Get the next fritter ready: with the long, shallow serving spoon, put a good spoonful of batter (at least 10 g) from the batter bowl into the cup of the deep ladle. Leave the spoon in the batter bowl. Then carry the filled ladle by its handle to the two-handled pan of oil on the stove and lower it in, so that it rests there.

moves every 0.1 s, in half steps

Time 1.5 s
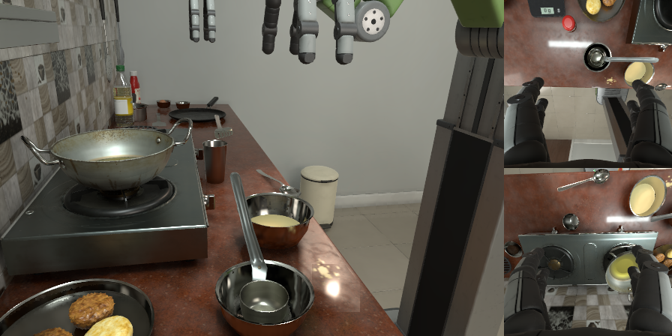C520 R468500494500600500521500402126t518426647i518574647m482574647r482426647e539465510 L514500359500600500479500598126t518574647i518426647m482426647r482574647e575465399

R504498502 L504498502
hold
hold
hold
L501498502
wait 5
R501504502 L504504502
R501518502e494522499 L504518502e497522499
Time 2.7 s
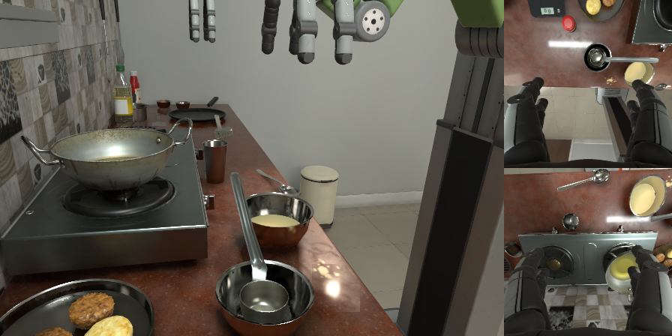C520 R468500494500600500521500402126t518426647i518574647m482574647r482426647e538465510 L514500359500600500479500598126t518574647i518426647m482426647r482574647e575465399

R504536502e497538499 L502536503e496538498
R504548502e497550499 L501548502e496548498
R501548502e497550499 L501548502e496550498
R501544502e496546498 L503544501e496546498
R503530501e496536501 L504532502e494536499
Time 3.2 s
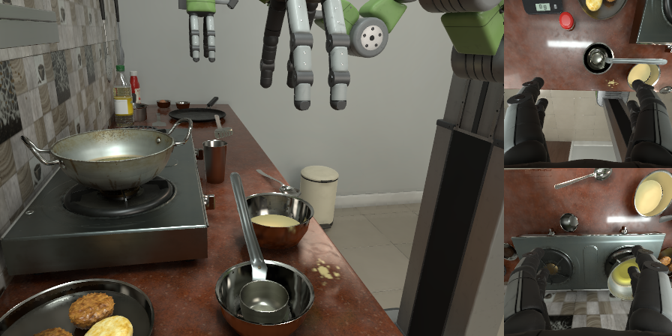C520 R468512494500600500521500402126t518426647i518574647m482574647r482426647e538477510 L514512359500600500479500598126t518574647i518426647m482426647r482574647e575477399

R504514502e497518499 Le496518498
R504502502e494504499 Le494506499
hold
hold
L501500502
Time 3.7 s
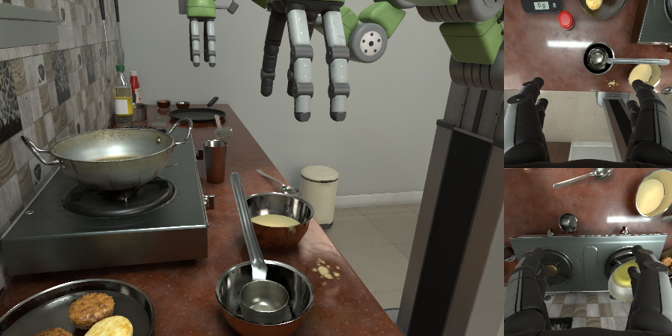C520 R468514494500600500521500402126t518426647i518574647m482574647r482426647e538479510 L514514359500600500479500598126t518574647i518426647m482426647r482574647e575479398

Rt500503500i500498500m500498500r500502500 Lt500497500i500503500m500503500r500497500
R505504504500496500500t500508500i500492500m500492500r500508500 L502504506t500492500i500509500m500509500r500491500
R511508505498492501500t500512500i500488500m500488500r500512500 L503508512t500488500i500512500m500512500r500488500
R517516511498484501500t500510500i500489500m500489500r500511500 L503518522501498502500t500490500i500511500m500511500r500489500
R523524513497476502500t500508500i500489500m500489500r500511500 L501526531504496502500t500492500i500511500m500511500r500489500
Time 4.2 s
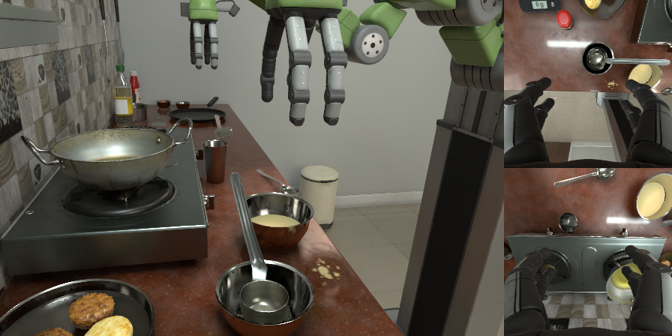C520 R469516495500600500527500404108t518438647i518562647m482562647r482438647e540481510 L514516361500600500478500598108t518562647i518438647m482438647r482562647e576481400

R527532516497468502500t500506500i500489500m500489500r500511500 L501534538t500494500i500511500m500511500r500489500
R530538516497464502500t500505500i500489500m500489500r500511500e513518506 L502538542504498499500t500495500i500511500m500511500r500489500e504540517
R530540516496464501500t500505500i500489500m500489500r500511500e528532513 L501542545506496501500t500494500i500511500m500511500r500489500e498530508
R530540516496464501500t500507500i500489496m500489496r500511496 L499542546506496501500t500493500i500511500m500511500r500489500
R530538516497462502500t500508499i500489491m500489491r500511491 L503540544504496502500t500492500i500511500m500511500r500489500
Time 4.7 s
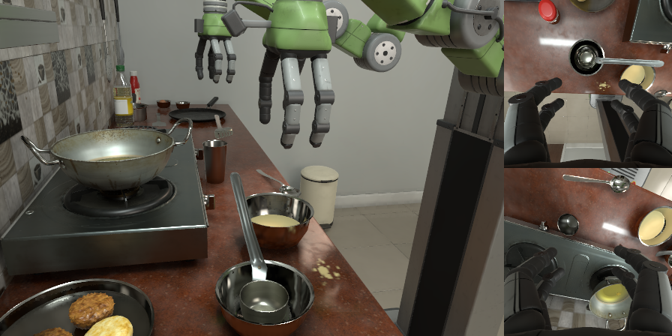C520 R476525498499600496555497417082t518447647i518545646m482545646r482455646e548489514 L514526372499600504475496597081t518552647i518455647m482455647r482545647e578489404

R531540518497462502500t500509500i500488486m500488486r500512486e525536512 L507542546504496502500t500491500i500512500m500512500r500488500
R531540518496464501500t500509495i500489487m500489487r500511487e525536512 L511540545504496502500t500491500i500512500m500512500r500488500
R530540516494464499500t500509492i500489492m500489492r500511492e522536512 L512540547506496501500t500491500i500512500m500512500r500488500
R530538516496462501500t500509489i500490497m500490497r500510497e521536510 L511538545506496501500t500491500i500512500m500512500r500488500e508524509
R530540516496462501500t500512488i500494499m500494499r500506499e521536510 L511538545506496501500t500488500i500506500m500506500r500494500e521532520
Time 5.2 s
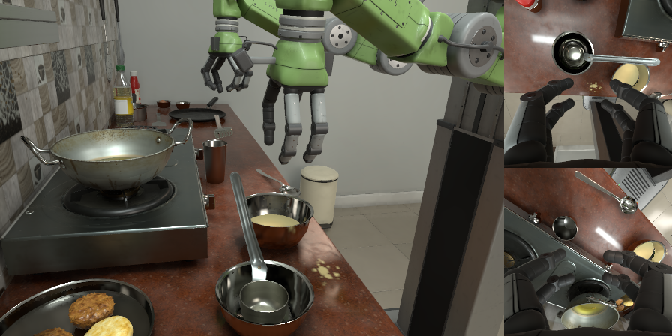C520 R483536502500600491580495440048t518463639i518527631m482527631r482473631e556499517 L516537384498600508472492596050t518538647i518472647m482472647r482528647e583500410

R530540516497464499500t500510492i500495500m500495500r500505500e512518507 L513538544504498502500t500488500i500506500m500506500r500494500e521536520
R532542515496464498500t500508496e511506505 L516542545506496501500t500488500e521542520
R530536516494464499500t500505499 L513538544t500495498i500511497m500511497r500489497e519536518
R530540516496462501500t500505500e513512506 L513540544506496501500t500498500i500501500m500501500r500499500e521536517
R530540516497462499500t500504500 L516542542506496501500t500498500
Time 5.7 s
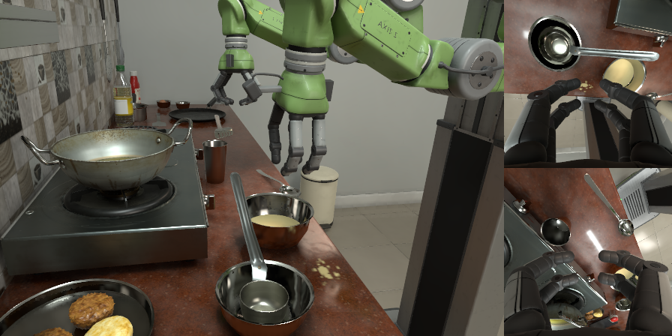C520 R491546506504599488595493470031t518476631i518522631m482522631r482478631e563503519 L518547395496599511469488594027t518524646i518482646m482482646r482518646e589509415

R532540515496464498500t500503500 L515542540504496502500i500496501m500496501r500504501
R532542515496464498500 L517546539504496502500
R529538514496462498500 L514544539506496501500
R529538514496462498500 L513546537506496501500
R529538514498464497500 L511548534504496502500
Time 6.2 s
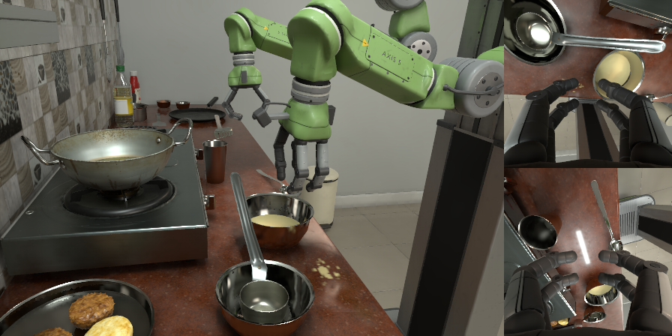C520 R498557510510599487599490504028t518478631i518522631m482522631r482478631e568507521 L522559405494599515466484592028t518522647i518478647m482478647r482522647e596517419

R529538514498464497500 L511550531504498502500
R529538514498464497500 L508550526504498502500
R526536514498466497500 L506548523504496502500
R524530511499472498500 L505542518504496502500
R517520508497480499500 L503530512
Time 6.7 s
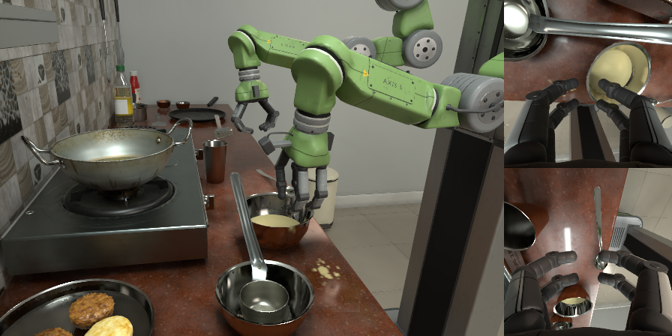C520 R505566513516598489593488533028t518478631i518522631m482522631r482478631e572510521 L523572412492598518463480591028t518522647i518478647m482478647r482522647e601524421

R512512507497488499500 L503518508
R505506504500494500500 L502508503501500502500
hold
hold
hold
R503498501
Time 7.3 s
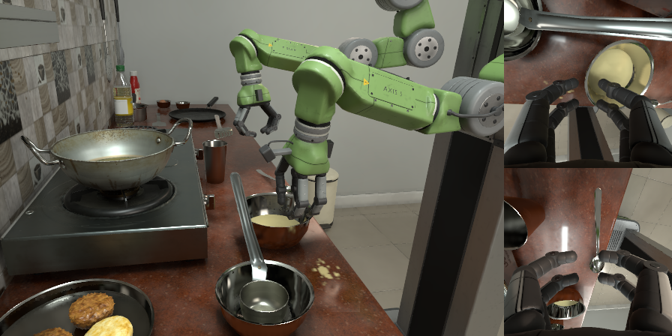C520 R506568514517598490591488539028t518478631i518522631m482522631r482478631e572510522 L523574413492598519463479591028t518522647i518478647m482478647r482522647e602525421

hold
L504498499
hold
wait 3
R501504502e498514501 Le497498499
R499516506
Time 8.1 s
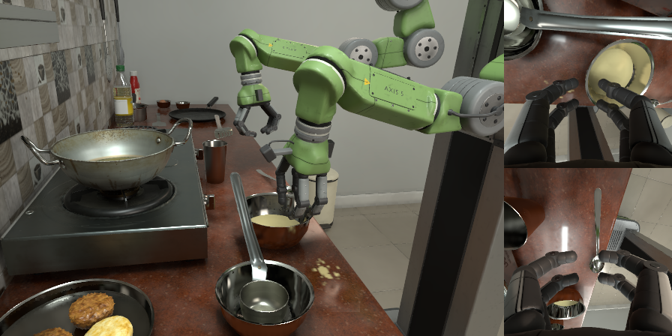C520 R506568514517598490591488539028t518478631i518522631m482522631r482478631e572511522 L524574413492598519463479591028t518522647i518478647m482478647r482522647e602525421

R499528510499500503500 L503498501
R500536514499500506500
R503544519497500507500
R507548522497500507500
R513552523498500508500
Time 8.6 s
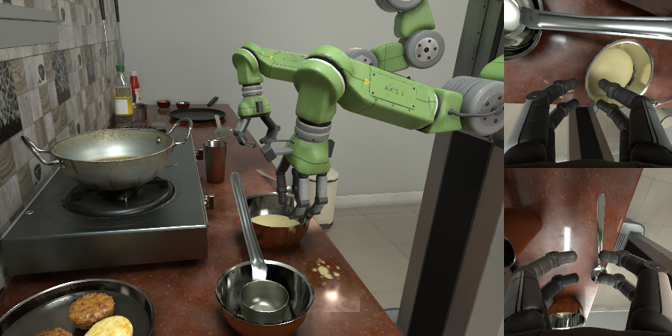C520 R506578518514598488592492539028t518478631i518522631m482522631r482478631e574518523 L524574413492598519463479591028t518522647i518478647m482478647r482522647e602525421

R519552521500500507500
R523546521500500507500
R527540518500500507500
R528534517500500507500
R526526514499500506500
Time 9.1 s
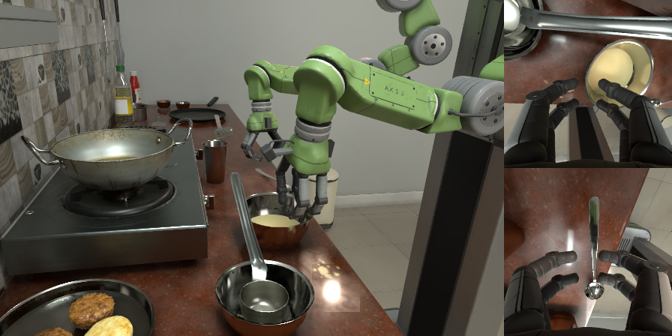C520 R511590523508599488592498539028t518478631i518522631m482522631r482478631e583524523 L524574413492598519463479591028t518522647i518478647m482478647r482522647e602525421

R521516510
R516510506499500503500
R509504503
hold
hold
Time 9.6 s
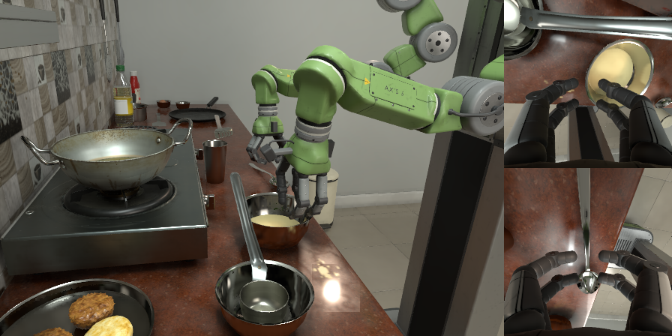C520 R514593525506599487592500539028t518478631i518522631m482522631r482478631e587525523 L524574413492598519463479591028t518522647i518478647m482478647r482522647e602525421

hold
hold
hold
R503498501
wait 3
R494500502 L501504502
R486502504 L501510502
R477506516 L501520504
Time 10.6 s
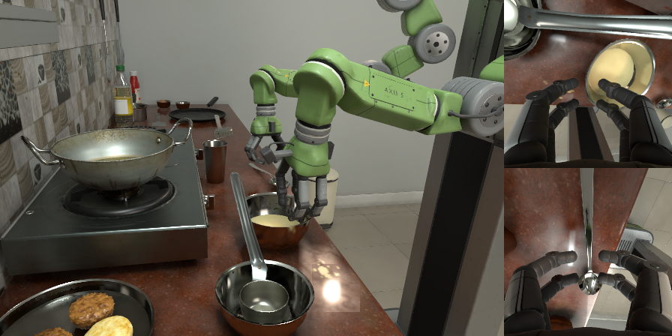C520 R512593526506599487592500539028t518478631i518522631m482522631r482478631e586525523 L524575413492598519463479591028t518522647i518478647m482478647r482522647e602525421

R472512526 L500528507
R474516541 L500532507
R484520552501498502500 L500530507
R496524551 L502528506500500500500
R503526541 L502524506
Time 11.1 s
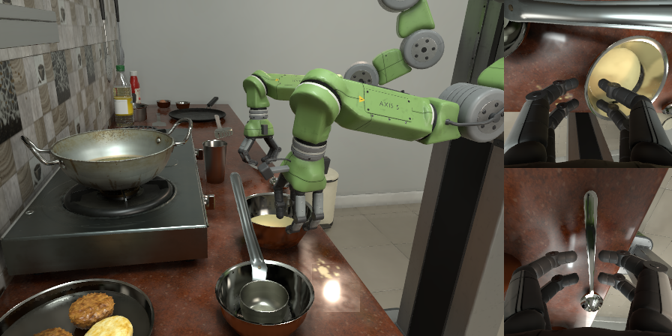C520 R508599537506599487592500540028t518478631i518522631m482522631r482478631e579526526 L523583415492598519463479591028t518522647i518478647m482478647r482522647e603528422

R505526526 L501522504
R504526514 L499520503
R502520506 L499516503
R503514501 L501510502
hold
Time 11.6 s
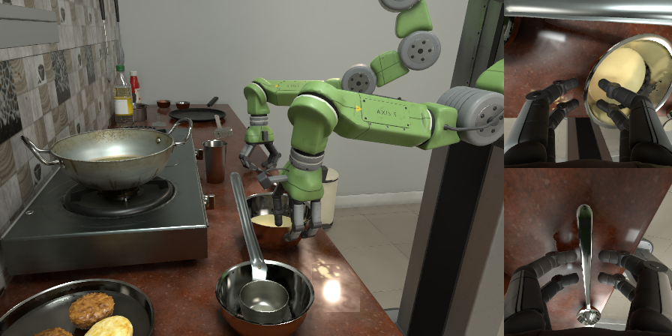C520 R508604540505599487592500540028t518478631i518522631m482522631r482478631e578528527 L523588416492598519463479591028t518522647i518478647m482478647r482522647e603530422

hold
hold
R502500499
R500502500
R500504500
R503506501
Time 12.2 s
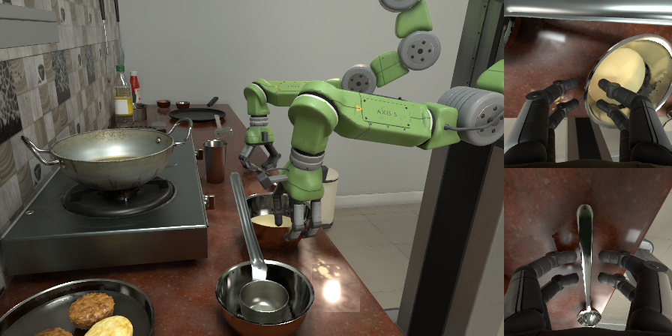C520 R508605539505599488592500540028t518478631i518522631m482522631r482478631e578528527 L523588416492598519463479591028t518522647i518478647m482478647r482522647e603530422

R503506501
R503506501
R503508501
R503510501
R500500500
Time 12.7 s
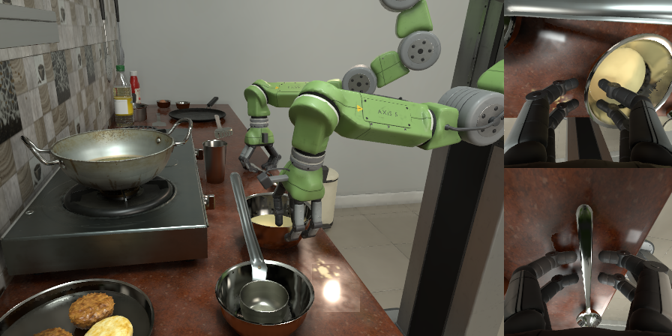C520 R508606539505599488592500540028t518479630i518522630m482522631r482478631e578529527 L523588416492598519463479591028t518522647i518478647m482478647r482522647e603530422

hold
R501500502
R503500501
hold
hold
Rt500502500i500497501m500497500r500503500 Lt500497500i500503500m500503500r500497500
